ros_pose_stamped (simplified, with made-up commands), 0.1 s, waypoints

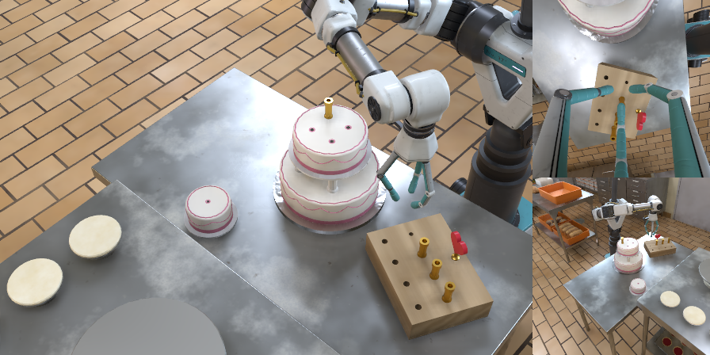R 505 84 196, 0 -1 -100, -80 60 0, 32, tips 0 -22 199, 20 11 200, -19 11 200. Base. Camera 1246 674 1292, -37 -56 -74, -80 60 -6
pose: {position: {x: 0.5053, y: 0.0845, z: 0.1965}, orientation: {x: 0.446, y: -0.895, z: 0.003, w: 0.003}}
gripper: {position: 0.0320}
thumb: {thumb_x: 0.0000, thumb_y: -0.0222, thumb_z: 0.1993}
index: {index_x: 0.0195, index_y: 0.0113, index_z: 0.1997}
middle: {middle_x: -0.0194, middle_y: 0.0112, middle_z: 0.1996}
base: {forward: 0.0000, left: 0.0000, turn_left: 0.000}

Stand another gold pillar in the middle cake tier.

pose: {position: {x: 0.5098, y: 0.1462, z: 0.1609}, orientation: {x: 0.448, y: -0.894, z: -0.002, w: -0.001}}
gripper: {position: 0.0322}
thumb: {thumb_x: 0.0000, thumb_y: -0.0223, thumb_z: 0.1993}
index: {index_x: 0.0197, index_y: 0.0116, index_z: 0.1997}
middle: {middle_x: -0.0194, middle_y: 0.0112, middle_z: 0.1995}
base: {forward: 0.0000, left: 0.0004, turn_left: 0.000}
